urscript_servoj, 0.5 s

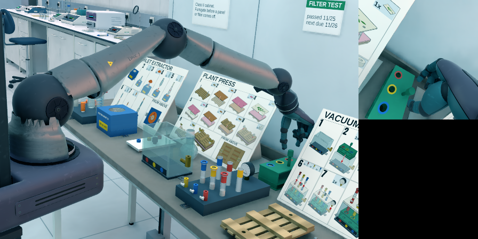R joints 4 70 -37 46 -130 -37 158, 790 -212 916, 0 0 -100, 96 -29 0, 28, tips 15 17 124, 15 76 125, 6 44 74, -10 40 67, -21 39 60. Torso joints 700. Base. Camera -375 -707 1340, 74 61 -29, 65 -76 7
servoj([0.0682, 1.2297, -0.6416, 0.8003, -2.2661, -0.6373, 2.7530])
rq_move(182)
set_thumb([0.015, 0.017, 0.124])
set_index([0.015, 0.076, 0.125])
set_middle([0.006, 0.044, 0.074])
set_ring([-0.010, 0.040, 0.067])
set_little([-0.021, 0.039, 0.060])
set_torso([0.700])
set_base([0.000, 0.000, 0.0000])

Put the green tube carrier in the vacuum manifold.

servoj([0.0745, 1.2690, -0.6319, 0.7923, -2.2450, -0.6057, 2.7370])
rq_move(210)
set_thumb([0.015, 0.025, 0.124])
set_index([0.015, 0.069, 0.125])
